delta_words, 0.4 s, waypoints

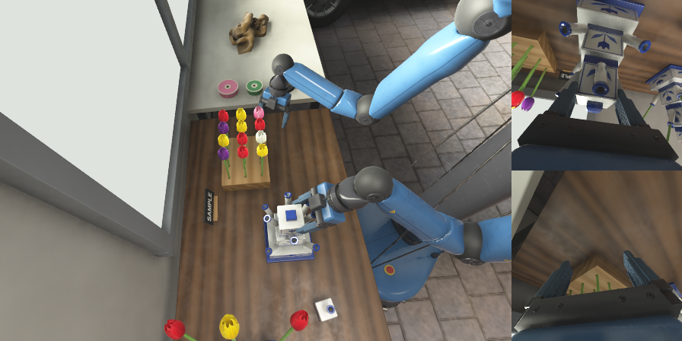R 14 795 672, -17 97 -20, 87 5 -49, 94. L 77 672 225, -62 79 -3, 6 1 -100, 68. Base. Camera 1618, -6 87 48, 100 7 0

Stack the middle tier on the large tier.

R right 0 tipaway 0 L down 3 tipaway 0 open 10 B500501500
